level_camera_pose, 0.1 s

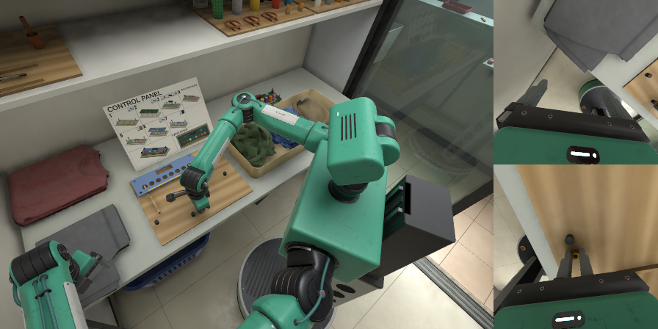R -134 879 457, 1 100 0, -55 0 84, 15. L -379 732 139, -1 100 0, 41 0 91, 110. Base. Camera 1752, 5 78 62, 100 -6 0
R466720364501600500445500584015 L405683285499600500541500591110 B500500500

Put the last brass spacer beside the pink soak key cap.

R466717364500600500445500584000
